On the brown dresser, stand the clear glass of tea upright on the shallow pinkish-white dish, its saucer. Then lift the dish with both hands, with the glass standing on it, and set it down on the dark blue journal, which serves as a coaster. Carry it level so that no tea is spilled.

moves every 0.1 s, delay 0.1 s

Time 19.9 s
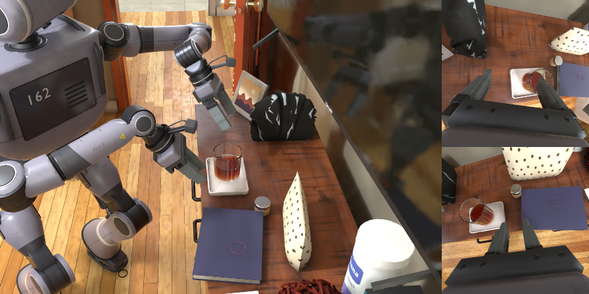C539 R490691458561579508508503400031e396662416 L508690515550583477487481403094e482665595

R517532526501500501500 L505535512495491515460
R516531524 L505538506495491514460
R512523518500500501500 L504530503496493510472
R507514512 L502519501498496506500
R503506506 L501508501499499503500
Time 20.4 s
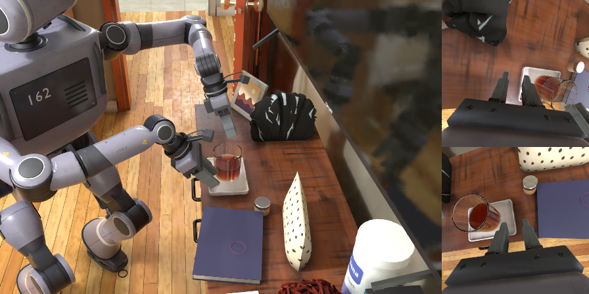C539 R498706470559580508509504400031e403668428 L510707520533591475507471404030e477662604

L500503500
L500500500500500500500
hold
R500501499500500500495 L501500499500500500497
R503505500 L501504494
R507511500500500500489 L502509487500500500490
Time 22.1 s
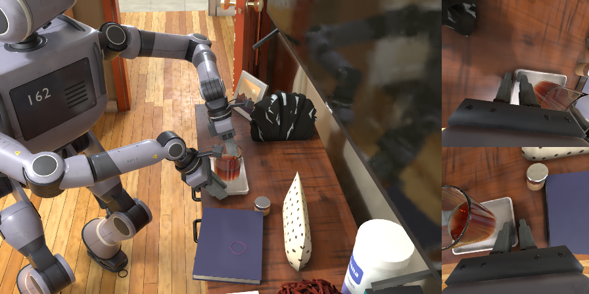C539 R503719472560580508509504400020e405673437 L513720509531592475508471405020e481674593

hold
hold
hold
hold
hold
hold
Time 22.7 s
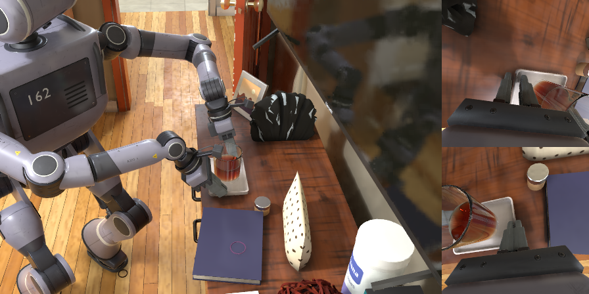C539 R503719472560580508509504400003e405673437 L513720509531592475508471405015e481674593

hold
hold
hold
hold
R500497499 L500497500
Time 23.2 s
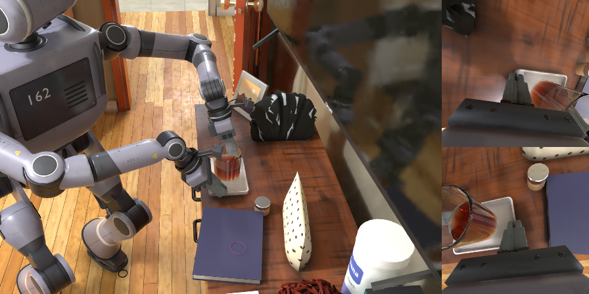C539 R503719472560580508509504400003e405673437 L513720509531592475508471405005e481674593

R500492499 L500492500
R501484499 L501484500
R500477500 L500477501
R500475499 L500475500
R500474497 L501474497
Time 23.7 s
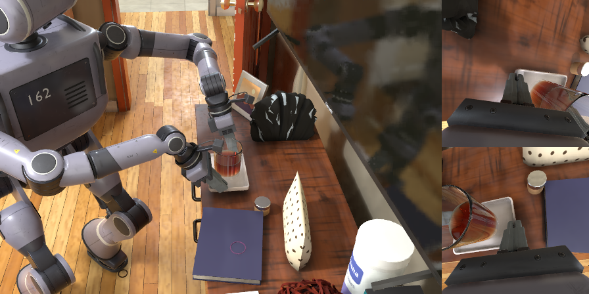C539 R503714472559580508509504400003e406671436 L513714509531592475508472404005e482673593

R500479492501502500500 L501479493499501500500e505496492
R499484487501503500500 L502484488e506499489
R498490480501504500500 L502490480499502500500e508503481
R498495473500504500500 L503494473500504499500
R498498465500506500500 L504497465500505499500
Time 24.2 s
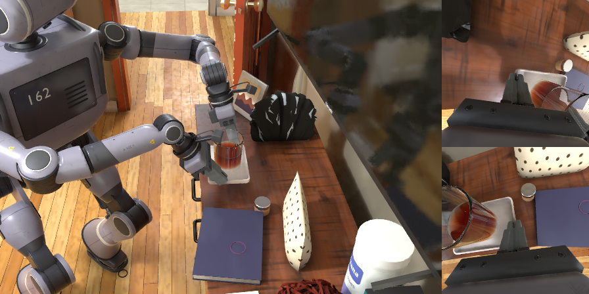C539 R503704467560580507506504400003e405666432 L513705504530592474505471404005e485672587

R497499460500507500500e490497481 L505499459499506500500
R496499457500507500500e490498481 L505499456499506500500
R496499456500507500500e489499482 L505499455499506500500
R497501456500507499500e490498483 L505500455499506499500
R497502457500507499500e490499485 L505501455499506499500
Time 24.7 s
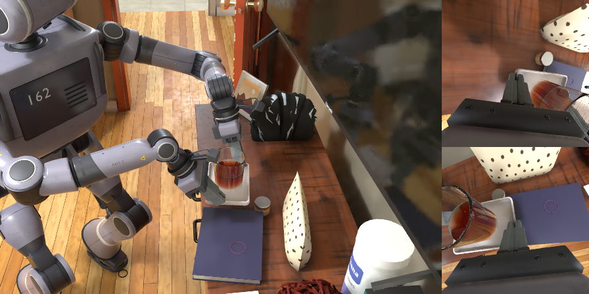C539 R502704446560580501496504400003e400666423 L516705482527592472495472404005e489676565

R496504457500508500500 L504503455499507500500
R496506457500508500500 L505505455499507500500
R497507459500507500500 L505507456499506500500
R497508461500507500500 L504507459499505499500
R497507468500506500500 L503507466499505499500
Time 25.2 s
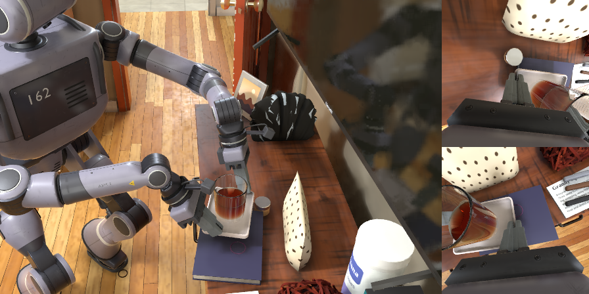C539 R500707424560580493484504401003e396666417 L519707458523592469483472405005e488675542

R497506475500505500500 L503506474498504499500
R499503483500504500500 L502503482498503500500
R499502489500503500500 L502502489
hold
hold
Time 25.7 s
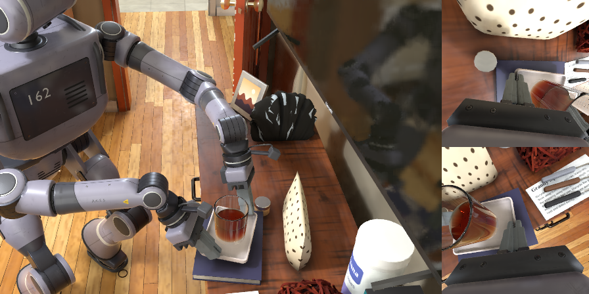C539 R499710412559580489477504403003e394667416 L520710445521592466477471407005e485673530

hold
R500501499 L500502501
R500504499 L500505500
R500507500 L501507501
R500508500 L501508501
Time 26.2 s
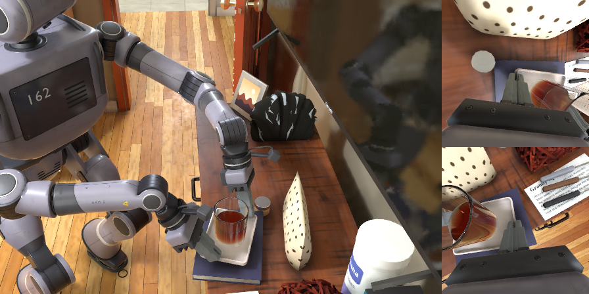C539 R499711411559580489477504403003e394668416 L520711444521592466477471407005e484674530

R499507500 L500507501
R499506500500501500517 L500507501500500500515
hold
hold
hold
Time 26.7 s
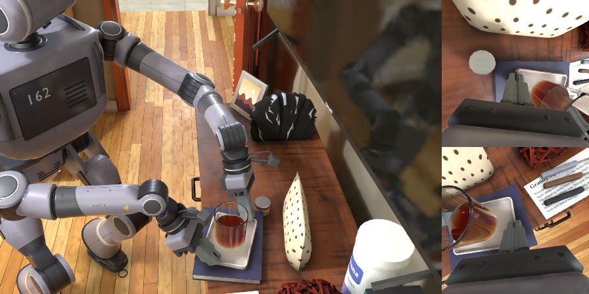C539 R499714411559580489476504403015e394669416 L520715444522592466477471407005e484675530

hold
hold
L500501500
hold
hold
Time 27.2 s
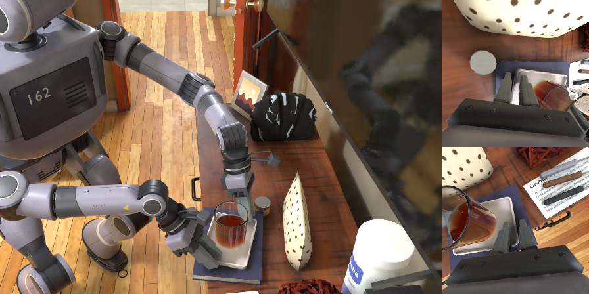C539 R499714411559580489476504403020e394669416 L520715444521592466477471407020e484675530

R500493500 L500493501
R499485498500500500508 L501486503500500500508
R494478491 L502479509
R488476485500500500524 L504476516500500500524
R481473478 L506472524
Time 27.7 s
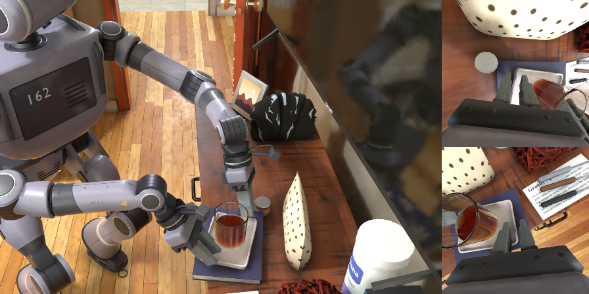C539 R498709410559580489476504403020e393667414 L520710446521592466477471407028e485673532

R477474475500500500530 L508473529500500500506
R481480479 L506480525
R489488486 L504488516
R495494493 L502495507
L501499502
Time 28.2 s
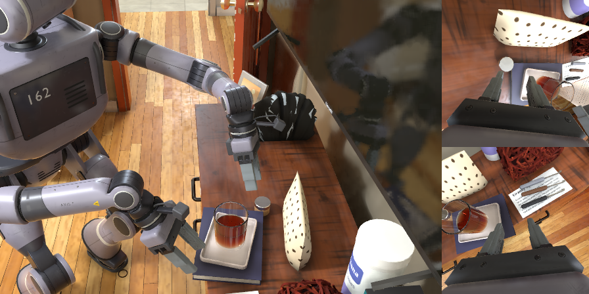C539 R489697399559580488476504403050e384663405 L523698458522591466477471407050e490670542

hold
R500501500
hold
hold
hold
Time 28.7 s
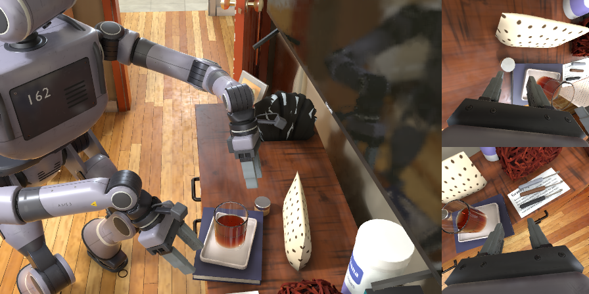C539 R488697399559580488476504403050e384663404 L524698459522592466477471407050e490670543

hold
hold
hold
hold
hold
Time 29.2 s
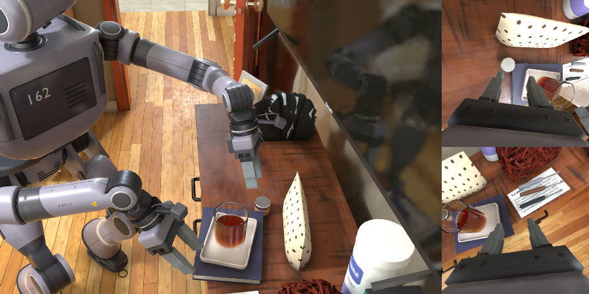C539 R488697399559580488476504403050e384663404 L524698459522592466477471407050e490670542

done
